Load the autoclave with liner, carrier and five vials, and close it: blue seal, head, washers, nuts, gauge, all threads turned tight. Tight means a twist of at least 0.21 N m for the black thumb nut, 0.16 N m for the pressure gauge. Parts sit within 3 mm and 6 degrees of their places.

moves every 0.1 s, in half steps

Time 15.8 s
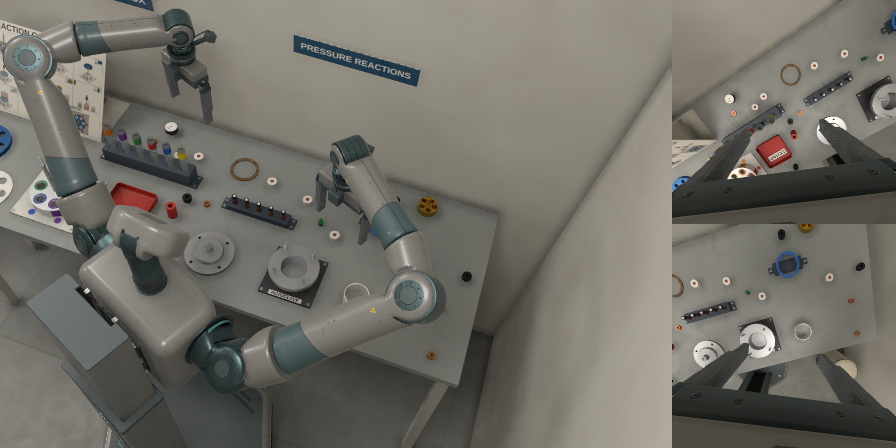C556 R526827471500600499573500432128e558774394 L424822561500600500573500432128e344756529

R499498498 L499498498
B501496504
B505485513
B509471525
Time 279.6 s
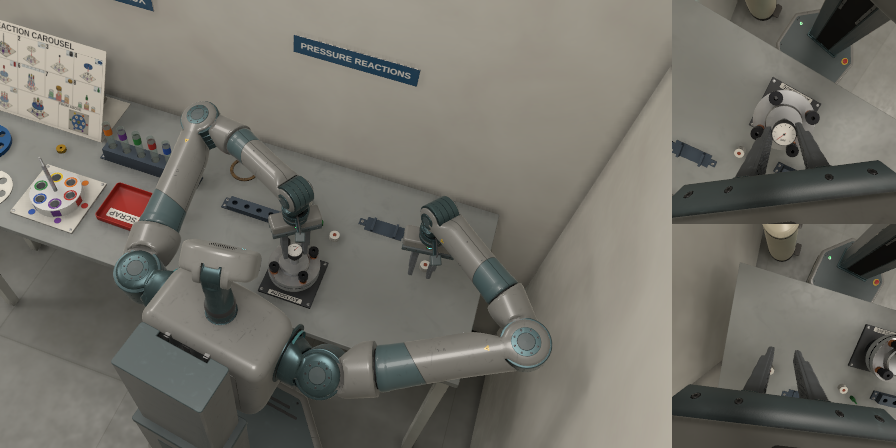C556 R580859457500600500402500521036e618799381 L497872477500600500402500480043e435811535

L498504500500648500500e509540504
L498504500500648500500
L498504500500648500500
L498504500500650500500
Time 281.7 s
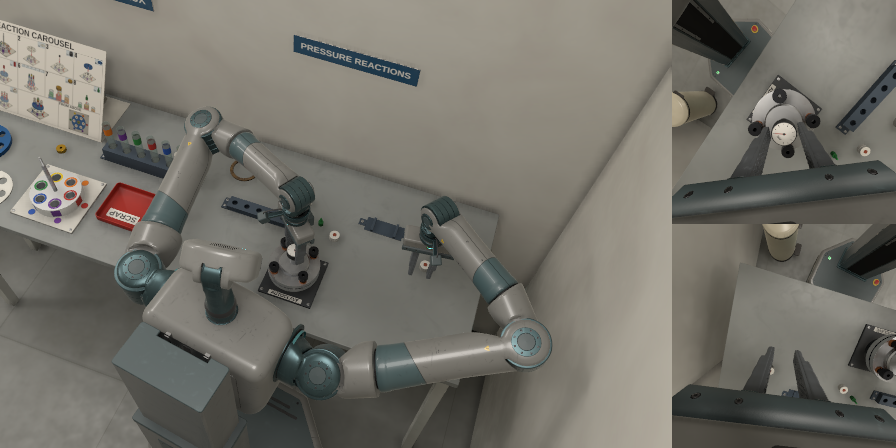C556 R580859457500600500402500521036e618799381 L497873478499600500456500590051e437815535

L498498500502352500500
L498498498502352500500e489460496
L498498498502352500500
L498498498500352498500
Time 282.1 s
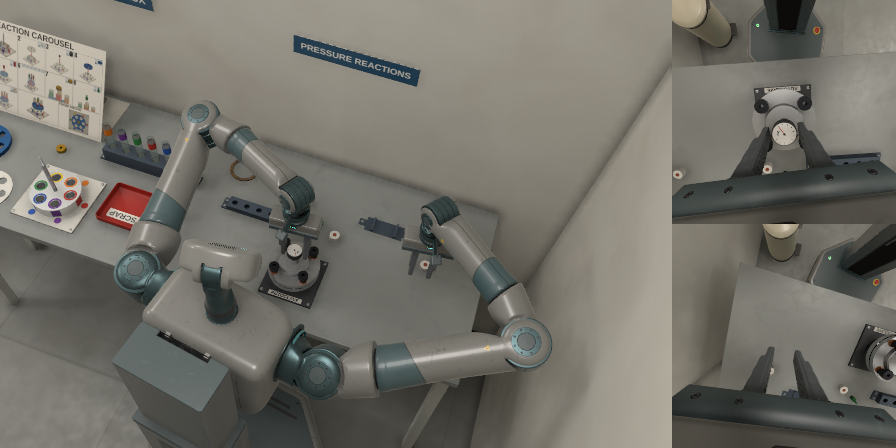C556 R580859457500600500402500521036e618799381 L497873478500600500401500515051e435809535

L498500498500352498500
L498498500500352500500e487460495
L496498501500352500500
L498498498500352500500
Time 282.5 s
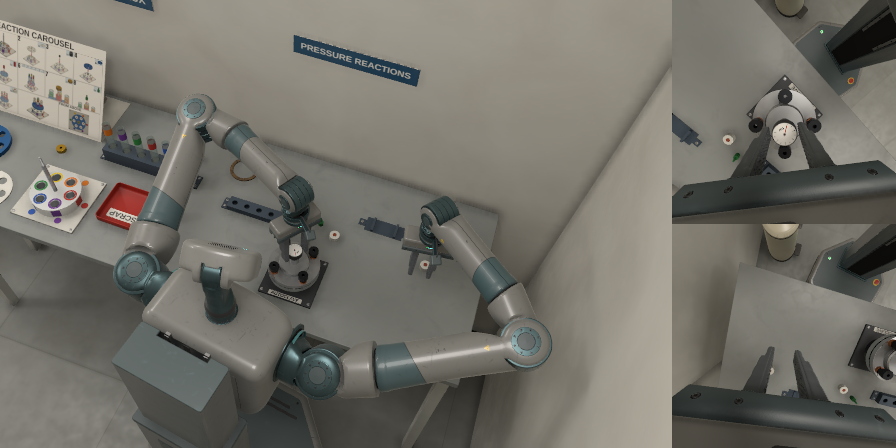C556 R580859457500600500402500521036e618799381 L497873478500600500424500435051e433802533

L498498498500352500500
L498500498500352500500e495456487
L498498500500352500500
L498498498500352500500
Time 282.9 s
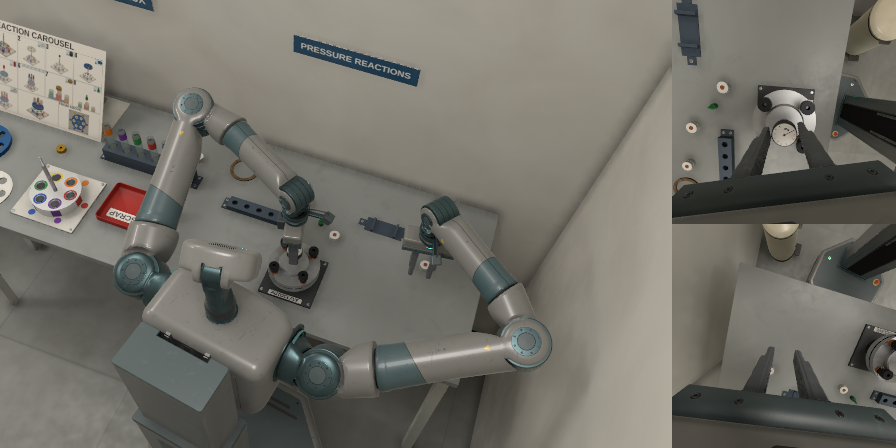C556 R580859457500600500402500521036e618799381 L497873478500600500500500400051e432794531

L498498498500352500500
L498498498500352500500e496452480
L498498498500352500500
L498498498500352498500
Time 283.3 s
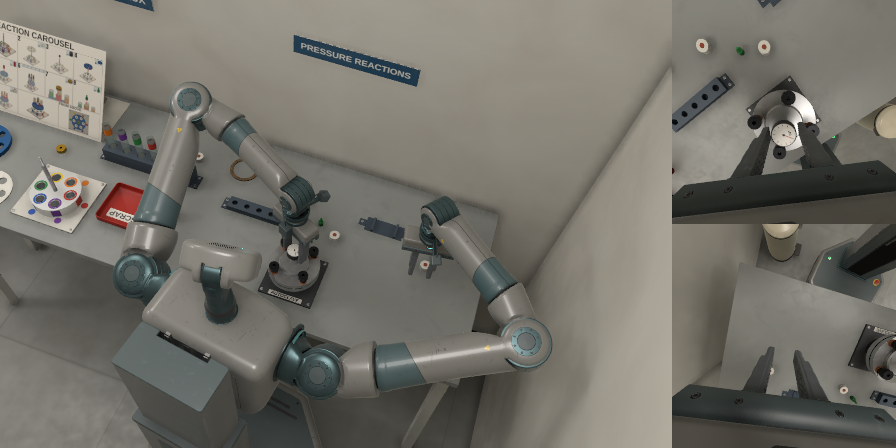C556 R580859457500600500402500521036e618799381 L497873478500600500575500434051e432786528

L498498498500352500500
L496498499500352500500e498448472
L498498500500352500500
L498498498502368500500
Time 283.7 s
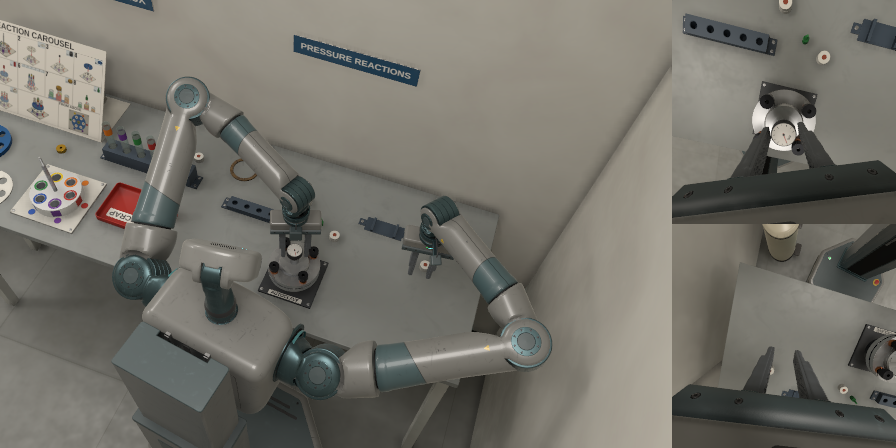C556 R580859457500600500402500521036e618799381 L497873478500600500599500514051e432777523

L498498498502446500500
L496498499500538500481
L496500501500608498500e496546528
L498500502498638498500
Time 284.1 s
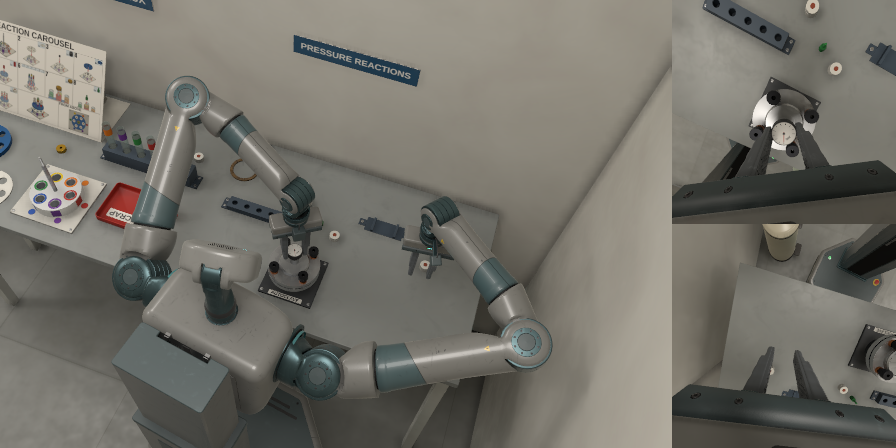C556 R580859457500600500402500521036e618799381 L497873478500600500598500518043e432777523

L498500502500646500500
L498500502500646500500
L498500502500646498500e503554524
L500500502500648500500
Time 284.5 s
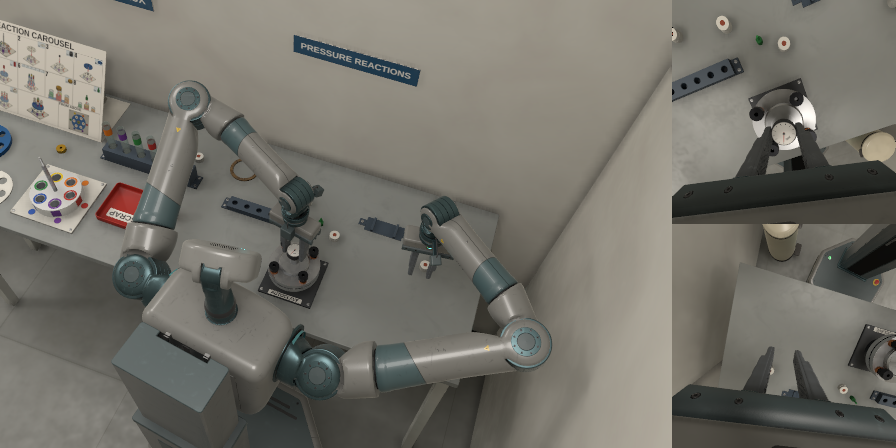C556 R580859457500600500402500521036e618799381 L497873478500600500579500439043e432786528

L500500502500648500500
L500500502500648500500
L500500500500646500500e504552520
L500500500498648500500
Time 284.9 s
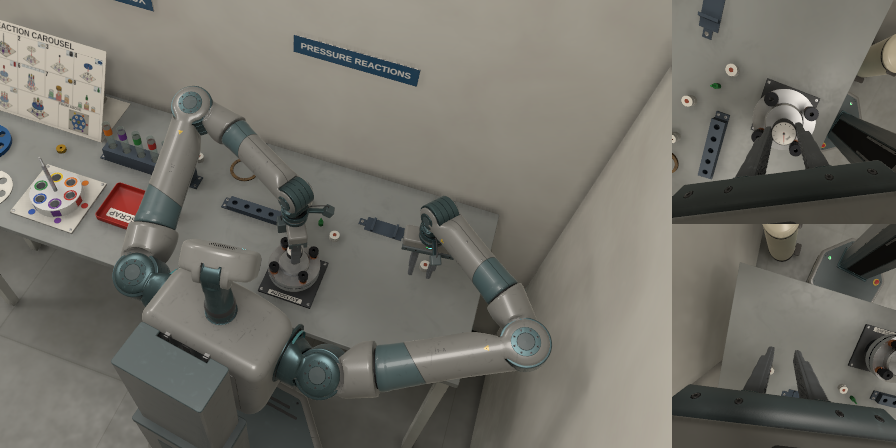C556 R580859457500600500402500521036e618799381 L497873478500600500506500400043e432794531

L500500500498648500500
L500500500498648500500e505550515
L500500500498648500500
L500500498498648500500
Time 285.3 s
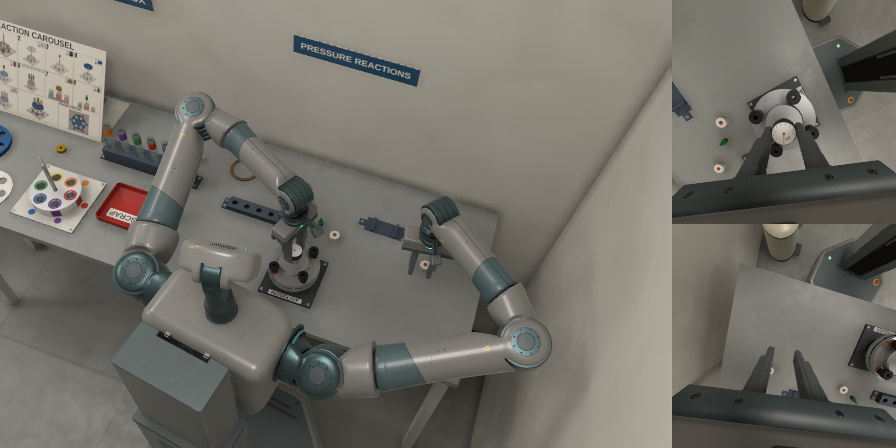C556 R580859457500600500402500521036e618799381 L497873478500600500429500429043e433801533

L500500498498646500500e506546511
L500500498498646500500
L500500498498648500500
L500500498500648500500
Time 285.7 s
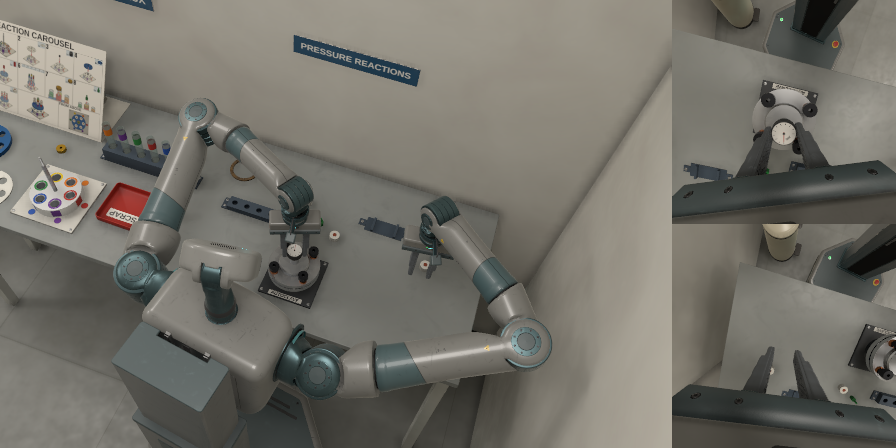C556 R580859457500600500402500521036e618799381 L497873478500600500400500506043e435809535

L498500498500648502500e511542506
L498500498500646502500
L498500498500646502500
L498500498500646502500
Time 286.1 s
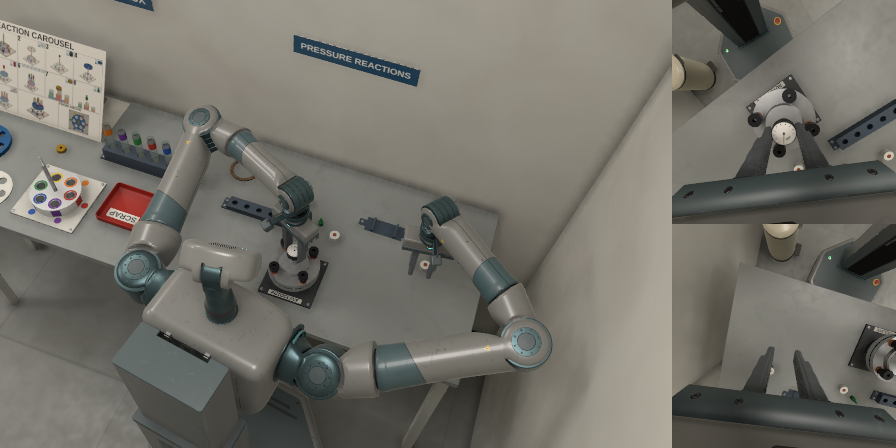C556 R580859457500600500402500521036e618799381 L497873478500600500439500579043e436815536

L498500498500646502500e513534501
L496500499500648500500
L496500499500646500500
L496500501500640500500
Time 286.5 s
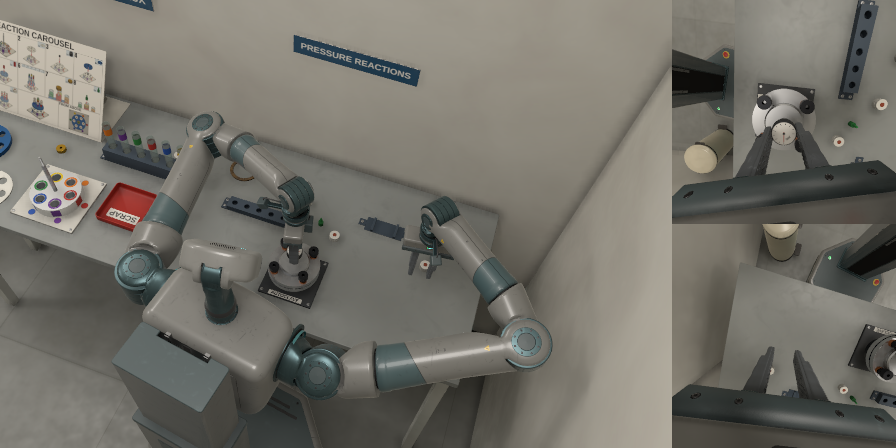C556 R580859457500600500402500521036e618799381 L498873478500600500519500598043e438821536

L496500501500600500500
hold
hold
L496500501502504500500
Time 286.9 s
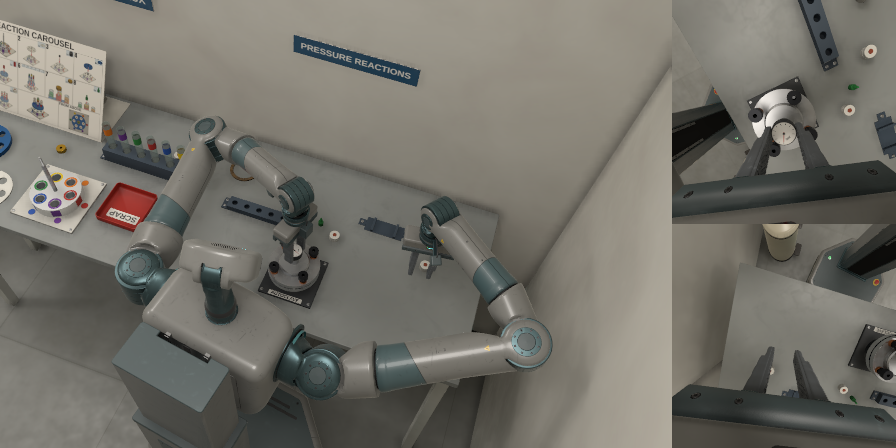C556 R580859457500600500402500521036e618799381 L497873478500600500559500581043e439825536

hold
hold
L496500501500452500510
L496500501500404500508
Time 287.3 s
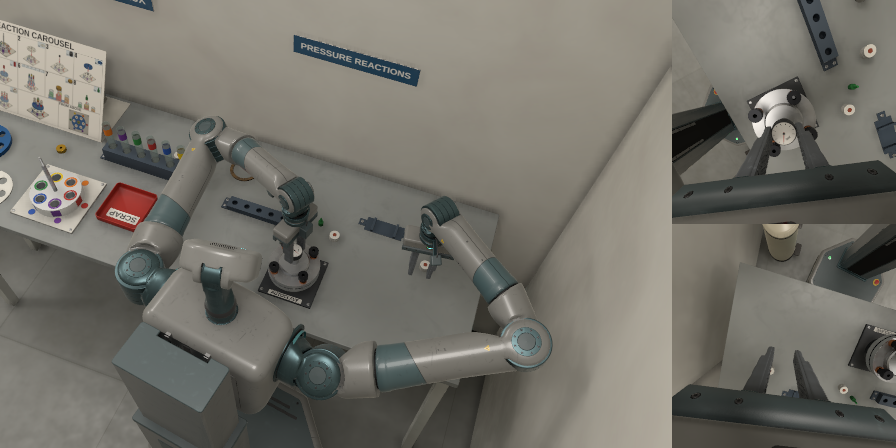C556 R580859457500600500402500521036e618799381 L497873478500600500559500581043e439824536

L496500501502366500500e490466500
L498498498502354500500
L500496498502352500500
L498498498500352500500
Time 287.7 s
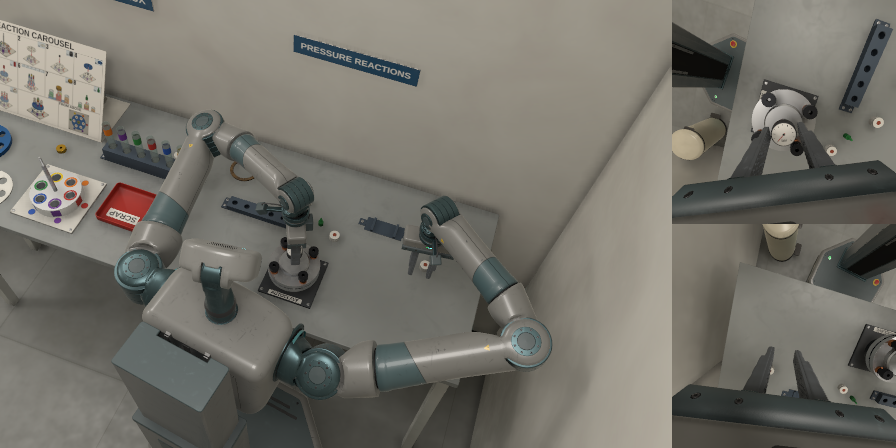C556 R580859457500600500402500521036e618799381 L497873478500600500479500598051e437818536

L498498500500352500500e487464499
L498498500500352500500
L498498498500352500500
L498498498500352500500
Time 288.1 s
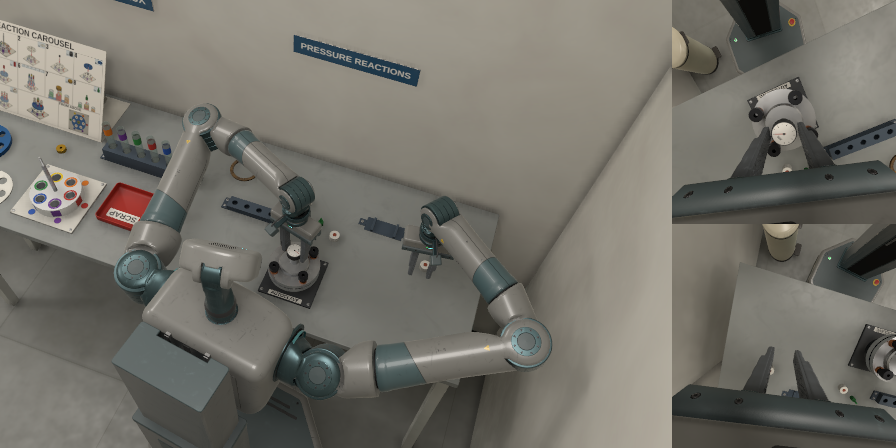C556 R580859457500600500402500521036e618799381 L497873478499600500412500548051e436812535

L498498498500352500500e489460494
L498498500502352500500
L498498498502352500500
L498498498500352498500
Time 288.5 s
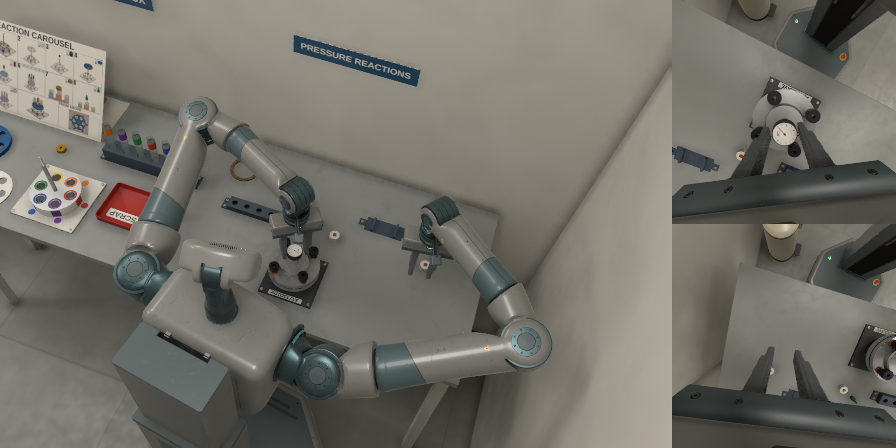C556 R580859457500600500402500521036e618799381 L497873478500600500406500465051e434805534

L498498498500352498500
L496498501500352500500e490462492
L498498498500352500500
L498498498500352500500e495452485
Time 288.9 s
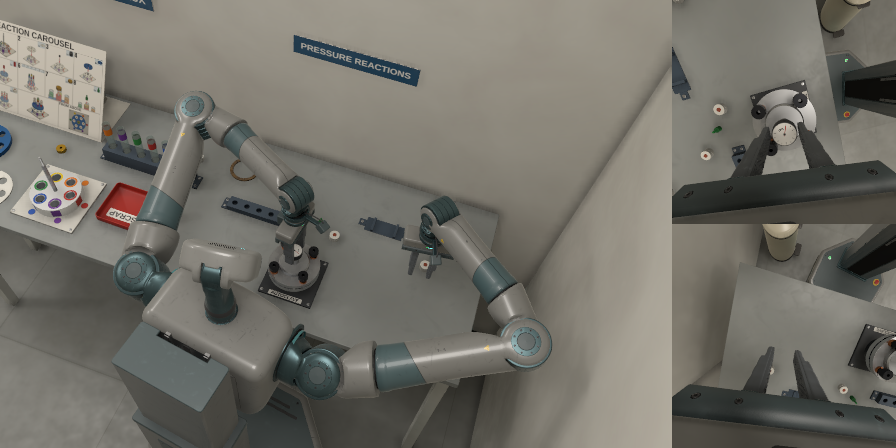C556 R580859457500600500402500521036e618799381 L497873478500600500465500406051e433798532

L498498498500354500500
L498498498500354500500
L498498498500352500500
L496498499500352500500e496454480
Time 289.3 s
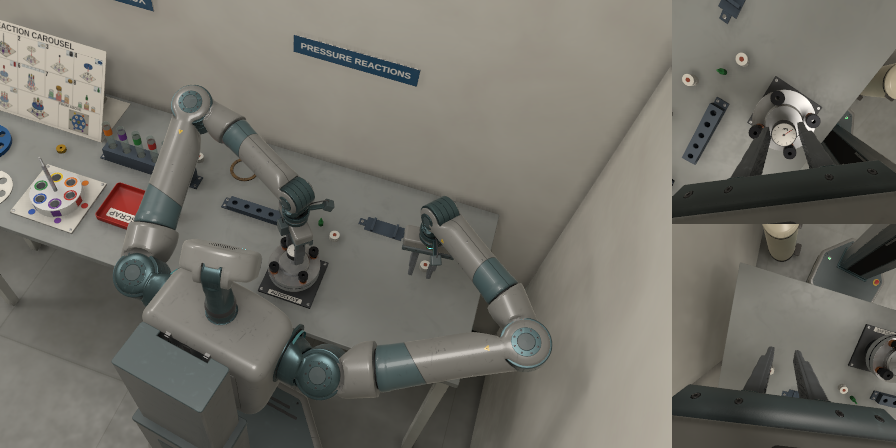C556 R580859457500600500402500521036e618799381 L497873478500600500548500412051e432791530

L498498500500352500500
L498498500500352498500
L498498498500352498500e497450476
L498498498500352500500
